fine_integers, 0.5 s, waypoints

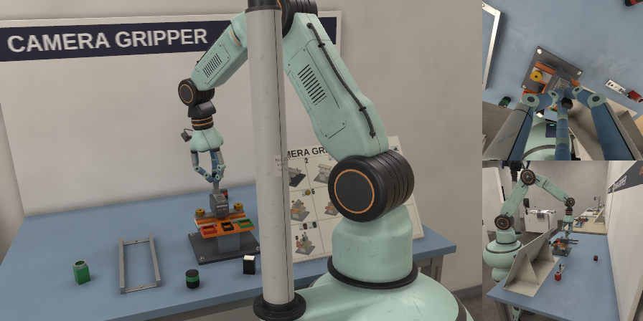R 450 200 185, 0 -11 -99, 0 -99 11, 4, tips 0 -6 146, 9 6 147, -12 7 146. Base. Camera -625 420 574, 92 -26 -30, -29 -96 -4
44971,20050,18481,30269,31,-55,449,0,-648,14601,893,558,14651,-1198,671,14598,0,0,0

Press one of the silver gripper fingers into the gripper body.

44987,20086,17452,30075,32,-86,3560,0,2089,12686,-2757,-1359,11122,2318,-1229,11491,7,-20,-3
